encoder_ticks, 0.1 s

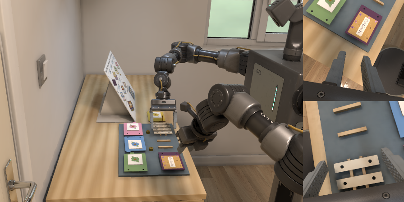R joints 88 51 -93 117 -56 8 -109, 475 -193 870, 4 53 -85, 100 -7 0, 92. L joints 88 51 -70 122 -71 10 -89, 482 180 976, 14 -55 -82, -97 -26 1, 28. Torso joints 655. Base. Camera 747 1015 1483, -16 -91 -37, -99 16 4
3052,2633,986,3374,1406,2142,803,92,3046,2625,1253,3437,1237,2164,1032,28,655,0,0,2048

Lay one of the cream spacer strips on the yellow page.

3030,2631,980,3364,1418,2130,779,92,3046,2625,1254,3438,1237,2164,1032,28,655,0,0,2048
